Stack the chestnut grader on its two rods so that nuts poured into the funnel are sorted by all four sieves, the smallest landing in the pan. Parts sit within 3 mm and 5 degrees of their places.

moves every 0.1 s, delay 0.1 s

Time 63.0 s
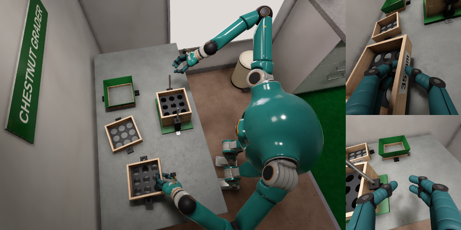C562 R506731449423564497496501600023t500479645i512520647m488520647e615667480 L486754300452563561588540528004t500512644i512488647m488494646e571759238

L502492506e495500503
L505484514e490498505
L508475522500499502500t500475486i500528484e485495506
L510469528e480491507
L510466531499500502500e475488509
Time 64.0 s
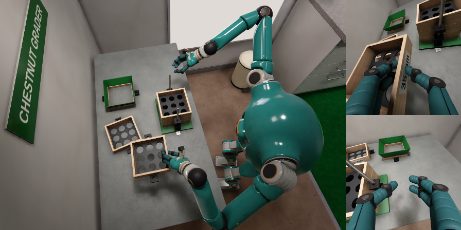C562 R506730449423564497496501600023t500479645i512520647m488520647e615667479 L494729323449561560586543529004t500512644i512488647m488494646e551750247

L512463533500500503500e467474527
L512464534e469471528
L512466537500500502500e471461522
L513470538500500502500e475461523
L514475540500500502500e478463526
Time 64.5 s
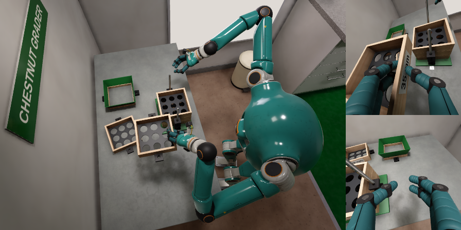C562 R506731449423564497496501600023t500479645i512520647m488520647e615667480 L501709342447560560584545529004t500512644i512488647m488494646e534733261

L515479544500500502500e481463528
L515486546500500502500
L516491547t500475487i500529483
L516496548500500502500
L516498549e493477538
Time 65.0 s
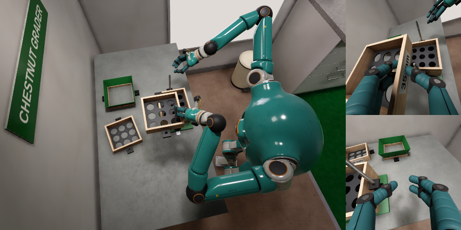C562 R506731449423564497496501600023t500479645i512520647m488520647e615667480 L509700367446559560584547529004t500512644i512488647m488494646e524716279

L517499548e496477537
L516499547
L515500544
L514500539500500502500
L510499529
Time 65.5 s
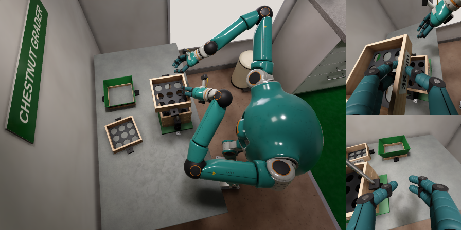C562 R506731449423564497496501600023t500479645i512520647m488520647e615667479 L518700393446559560583547529004t500512644i512488647m488494646e523706301

L507499519
L503500509
L501499502
hold
L501499500
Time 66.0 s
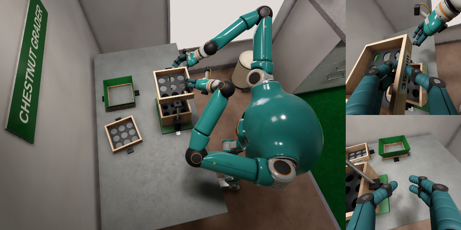C562 R506731449423564497496501600023t500479645i512520647m488520647e615667479 L521700402445558559583548529004t500512644i512488647m488494646e525703310

hold
hold
L501505500500500499500
L501511500500499498500
L501512500t500476488i500529483
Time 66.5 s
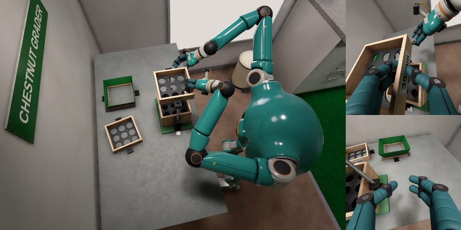C562 R506731449423564497496501600023t500479645i512520647m488520647e615667479 L522702402446559560583547530004t500512644i512488647m488494646e525704310

L500510499e501510500
L500509499
L500509500
L500509500
L500508500
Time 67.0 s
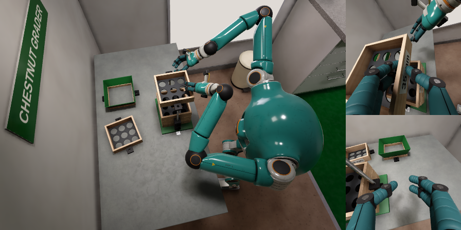C562 R506731449423564497496501600023t500479645i512520647m488520647e615667480 L522708402446560559584546530004t500512644i512488647m488494646e525709309

L500509499
L500509499
L500505500
hold
hold
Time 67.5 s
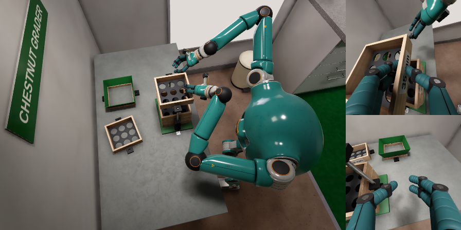C562 R506731449423564497496501600023t500479645i512520647m488520647e615667480 L521712402446560559584546530004t500512644i512488647m488494646e525712308

hold
L500507499i500530482
L500516499499500500500
L500525499
L500530500
L500531500
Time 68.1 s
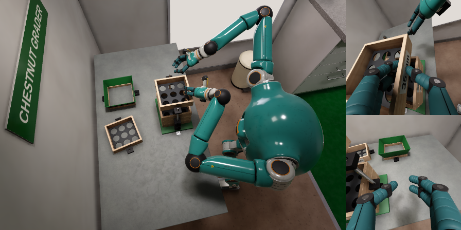C562 R506731449423564497496501600023t500479645i512520647m488520647e615667480 L522718402446561559584546530004t500512644i512489647m488494646e525716307

L500529500e504522495
L500523500e503518496
L500516500
L500510500
L500508500t500481492i500523488m500517491
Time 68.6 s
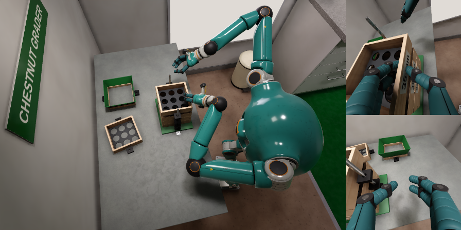C562 R506731449424564497496501600023t500479645i512520647m488520647e615667479 L521733402446561559584546530004t500513644i512489646m488494646e527725304

L500505500t500494498i500508497m500506498
L500503500500500500500t500501500i500499500m500499500
Lt500502500i500498500m500498500
Lt500503500i500498499m500497499
Lt500504500i500497499m500496499
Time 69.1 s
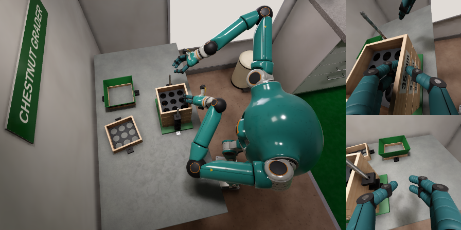C562 R506731449423564497496501600023t500479645i512520647m488520647e615667479 L521735402446561559584545530008t500514645i512486647m488492647e527727303

Lt500508500i500493499m500488499
Lm500489500
Lt500503501i500496500m500492501
hold
hold
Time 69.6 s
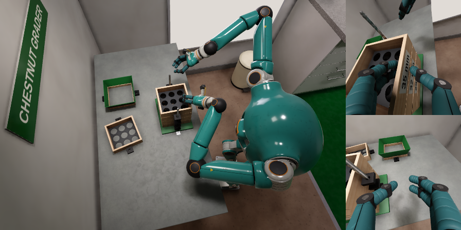C562 R506731449423564497496501600023t500479645i512520647m488520647e615667479 L521735402446560559584546530025t500522645i512480646m488481646e527727303

L501488496t500499500
L501476493
L498468491
L494466491
L481464491500499500500
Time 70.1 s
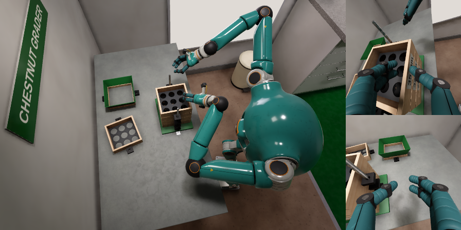C562 R506731449423564497496501600023t500479645i512520647m488520647e615667479 L521726400446560559584546530025t500521646i512480646m488480647e525721303

L467464492500499499500e496481492
L460465491500499499500
L458467489501499499500
L455472485501499499500
L453480481501499499500
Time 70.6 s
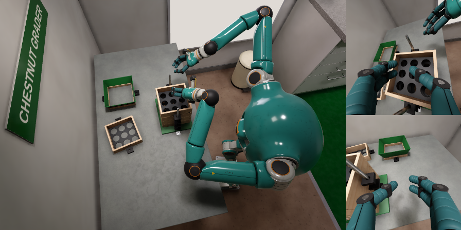C562 R506731449423564497496501600023t500479645i512520647m488520647e615667480 L504707395446561558584544531025t500521646i512480646m488480647e523710298

L452488477501498499500
L452495474e500502482
L453501473501499499500e501505483
L453506472501498499500e501506484
L456514474
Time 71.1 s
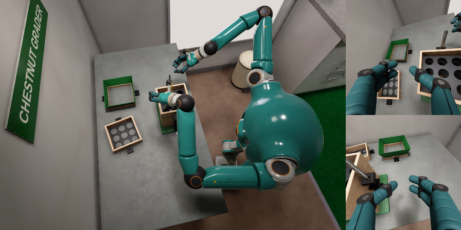C562 R506731449423564497496501600023t500479645i512520647m488520647e615667480 L478701382446561558584542534025t500521646i512480646m488480647e523708288

L459525476501499499500
L467535481501499499500
L474545485
L482550490500499500500
L487553494501499500500
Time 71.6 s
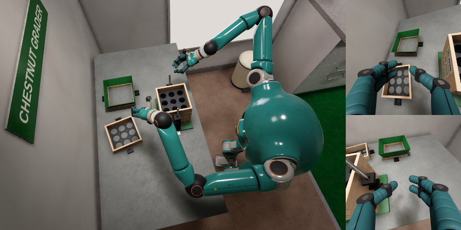C562 R506731449423564497496501600023t500479645i512520647m488520647e615667479 L458717371446562557584540536025t500521646i512480646m488480647e524716281

L489554496501499500500e508532497
L490554496e509531499
L491552496
L491548496
L493538497
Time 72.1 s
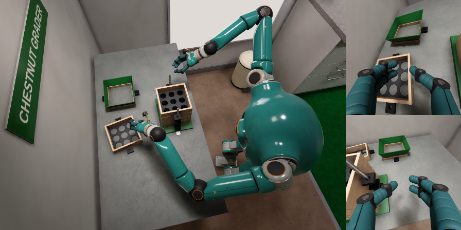C562 R506731449423564497496501600023t500479645i512520647m488520647e615667479 L451746368445561557584540537025t500521646i512480646m488480647e528732279

L495525498500499500500
L498512499
hold
hold
hold
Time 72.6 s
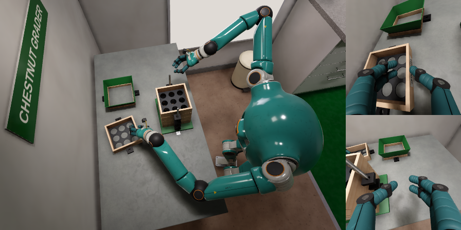C562 R506731449423564497496501600023t500479645i512520647m488520647e615667479 L449758367445561557584540538025t500521646i512480646m488480647e530737280

L499506502
L498513503
L497519504
L497518505
L498516504
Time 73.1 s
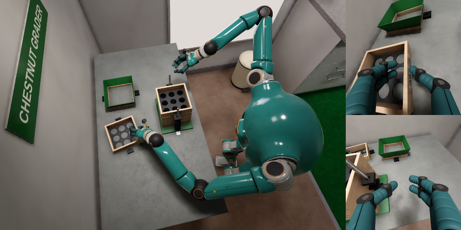C562 R506731449423564497496501600023t500479645i512520647m488520647e615667480 L448763368445561557584540538025t500521646i512480646m488480647e531738281

L499513503t500496500i500504500m500505500
L499509502t500495500
L499505501t500495500i500505500m500506500
Lt500495500i500505500m500506500
Lt500495500i500505500m500506500
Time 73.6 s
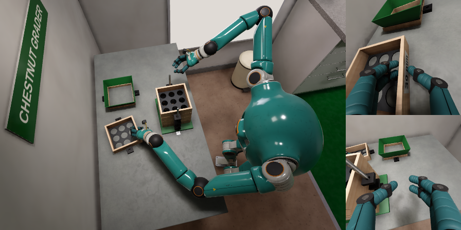C562 R506731449423564497496501600023t500479645i512520647m488520647e615667479 L447769370445561557583540538016t500517646i512483646m488484647e531740284

L500500500t500501500i500505500m500506500
Lt500501500i500501500m500506500
Lm500506500
Lt500493497i500505498m500504498
Lt500481492i500514495m500511494
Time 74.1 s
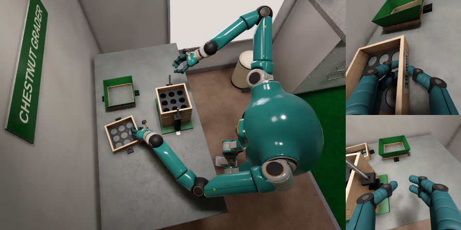C562 R506731449423564497496501600023t500479645i512520647m488520647e615667479 L447769370445561557583540538010t500516646i512486647m488493647e531740284

Lt500472485i500522490m500518489
Lt500471483i500524488m500521488
Li500525488
Lm500521488
L500497500
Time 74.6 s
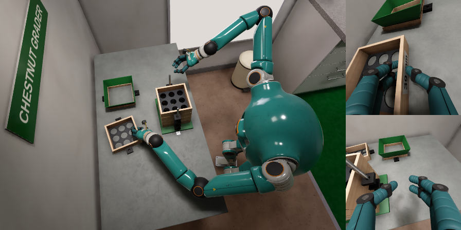C562 R506731449423564497496501600023t500479645i512520647m488520647e615667479 L447769370445562557584540538004t500512644i512488646m488494646e531740284

L500490500
L500481500
L500473500e496491499
L500469500
L500474500t500474486i500527486m500522487
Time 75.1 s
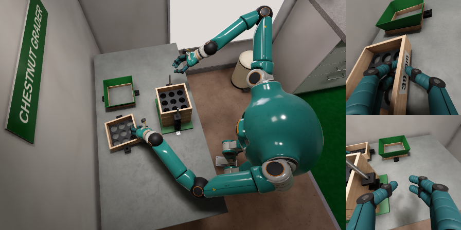C562 R506731449423564497496501600023t500479645i512520647m488520647e615667479 L447762370445562557584539538004t500511644i512487647m488494646e530738283

L500482499
L500491500
L500497500
hold
hold
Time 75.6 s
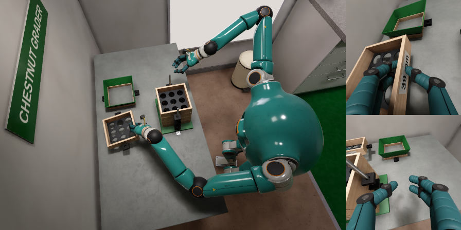C562 R506731449423564497496501600023t500479645i512520647m488520647e615667479 L447754369445562557584539538004t500512644i512487647m488494646e529734283

L505491503
L510481506500501501500
L516470510500501502500
L520464512499501502500
L522460514499502502500
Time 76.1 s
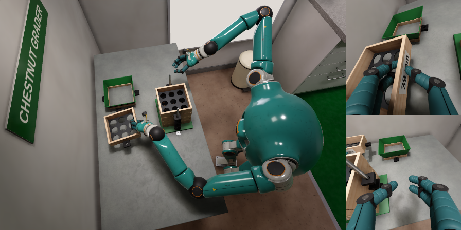C562 R506731449423564497496501600023t500479645i512520647m488520647e615667479 L451747372445561557584540537004t500512644i512487647m488494646e528732282

L523459515499502502500e495486506
L524458515500502503500
L524458515500502503500
L524457515499502502500t500475486i500527485
L525458516499502502500
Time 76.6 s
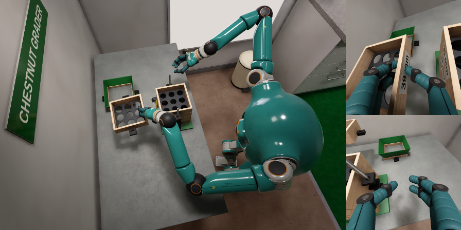C562 R506731449423564497496501600023t500479645i512520647m488520647e615667479 L464724380445559559583543534004t500512644i512487647m488494646e525723285

L527461516499502502500
L531463516500502502500
L536469516500502502500
L541476517e499488516
L545484517500501502500e500493517
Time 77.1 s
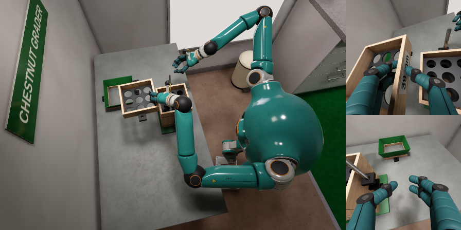C562 R506731449423564497496501600023t500479645i512520647m488520647e615667479 L481704389446559560584545531004t500512644i512487647m488494646e523711292

L548490516
L549496516499501501500
L549499515499501501500
L545500514
L541500512500501501500e503498521
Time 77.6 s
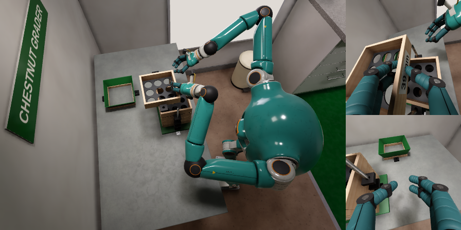C562 R506731449423564497496501600023t500479645i512520647m488520647e615667480 L507700397446558561583547529004t500512644i512487647m488494646e523707301

L531500509t500475487i500528484
L520500506
L510500503
hold
hold
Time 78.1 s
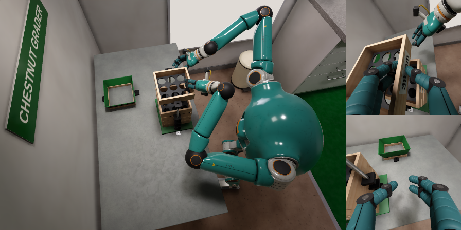C562 R506731449423564497496501600023t500479645i512520647m488520647e615667480 L522700401446558562583547529004t500512644i512488647m488494646e525706309

hold
L501505501500500500500
L501511502499501499500
L501513502499501499500
L500511500
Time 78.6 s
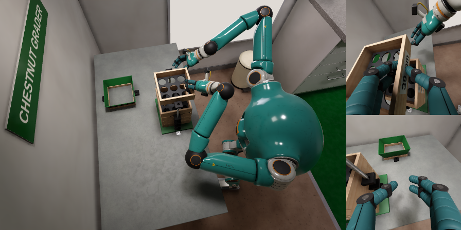C562 R506731449423564497496501600023t500479645i512520647m488520647e615667480 L522703402447559562584546528004t500512644i512488647m488494646e525707309

L500509499
L500508499
L500509500
L500509500
L500509500
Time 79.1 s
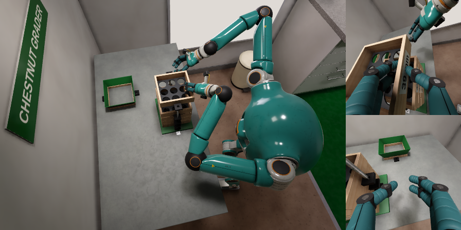C562 R506731449423564497496501600023t500479645i512520647m488520647e615667480 L522708402448559562585546528004t500512644i512488647m488494646e525711308

L500508500
L500505500
hold
hold
L500506499
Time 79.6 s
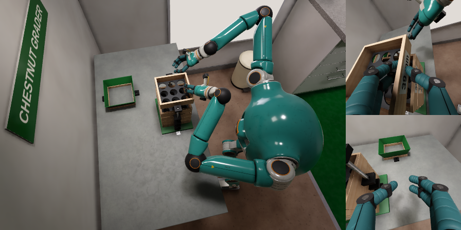C562 R506731449423564497496501600023t500479645i512520647m488520647e615667480 L522712402448559562585546528004t500512644i512488647m488494646e525713307

L500514499
L500519500500499500500t500476488i500528484e502516498
L500520500
L500516500
L500511500
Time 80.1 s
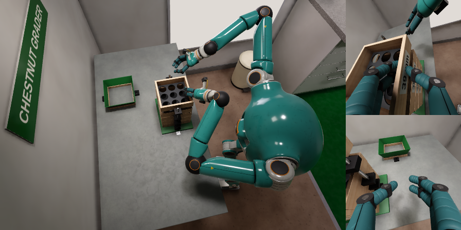C562 R506731449423564497496501600023t500479645i512520647m488520647e615667480 L522720402448560561585545528004t500512644i512488646m488494646e525719306

L501509500
L500508500500500500500t500481492i500522489m500517491
L500505500t500493498i500508497m500506498
Lt500501500i500499500m500499500
Lt500502500i500498500m500498500
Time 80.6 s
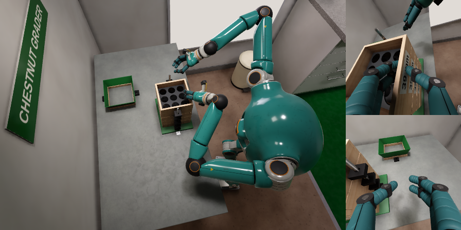C562 R506731449423564497496501600023t500479645i512520647m488520647e615667480 L522725402448560561585545528005t500513645i512487647m488494646e526722304

L500501500t500503499i500497499m500497499
Lt500504499i500497499m500496499
Lt500508500i500494499m500488499
Lt500507501i500496500m500490500
Lt500503501
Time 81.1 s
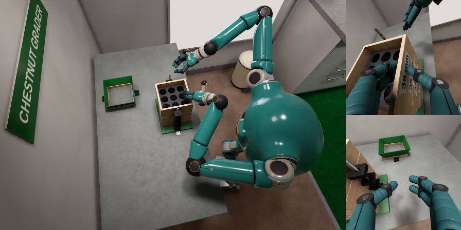C562 R506731449423564497496501600023t500479645i512520647m488520647e615667480 L522725402448560561585545528016t500518644i512483646m488488646e526722304

Lt500500501m500497501
hold
L500498499
L501489497
L501479494
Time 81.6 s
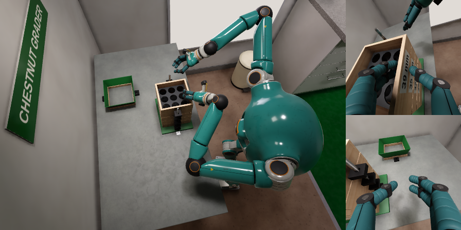C562 R506731449423564497496501600023t500479645i512520647m488520647e615667480 L522724402448560561585545528024t500521645i512480646m488480647e526722304

L500473489
L498471483501498499500
L492480471502494498500e497495483
L485491459503491498500e498505471
L481497453504489498500e499509464
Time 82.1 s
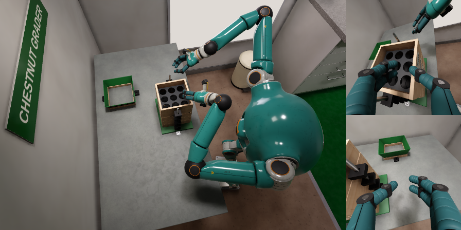C562 R506731449423564497496501600023t500479645i512520647m488520647e615667480 L520712391445559559584543534024t500521645i512480646m488480647e524715300

L480497452504489497500e500501457
L480498452504489497500e503494452
L480498452504489497500
L480498452504488497500
L480498451504488497500
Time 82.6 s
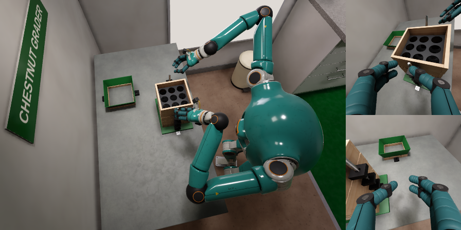C562 R506731449423564497496501600023t500479645i512520647m488520647e615667480 L508710364437558552577535554024t500521645i512480646m488480647e525716276

L480498452504489497500
L482500452504489497500
L484501451504488497500e518508464
L486503450504488497500e521509464
L489506450504488497500e524509463
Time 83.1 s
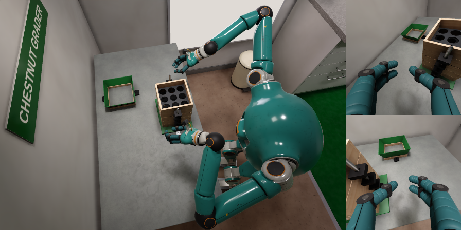C562 R506731449423564496496501600023t500479645i512520647m488520647e615667480 L498710337430558542564526572024t500521645i512480646m488480647e533720254

L492509449504488497500e528508464
L495511449504488497500e532509464
L497513449504488497500e535509465
L499515450504488497500e537510468
L501516450504488496500e539511470
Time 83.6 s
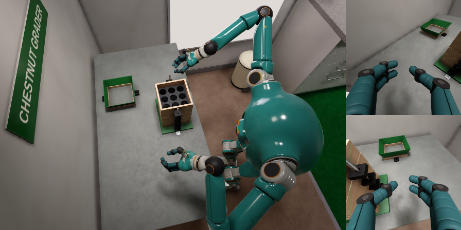C562 R506731449423564496496501600023t500479645i512520647m488520647e615667480 L494716309425559531548516586024t500521645i512480646m488480647e549725234

L502516451504489497500e541510474
L501516450504488497500e541512478
L501516449504488497500e540514483
L502516451504488497500e537515487
L502516453504489497500e533515491
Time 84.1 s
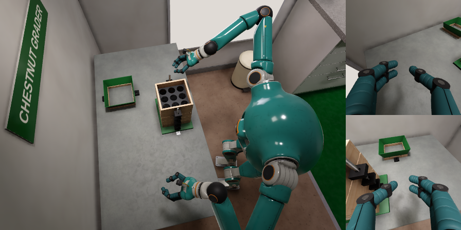C562 R506731449423564496496501600023t500479645i512520647m488520647e615667480 L494724281424562520529506595024t500521645i512480646m488480647e571732220

L501514457503490497500e528514494
L501511466503492498500e520511498
L501507478502494499500e512507500
L500505489
hold
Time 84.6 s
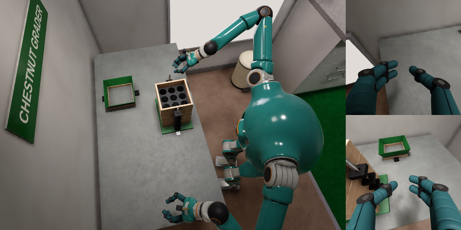C562 R506730449423564497496501600023t500479645i512520647m488520647e615667479 L495730263424563512515499599024t500521645i512480646m488480647e585739218

hold
hold
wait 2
B500498501
B500496502
B501494503
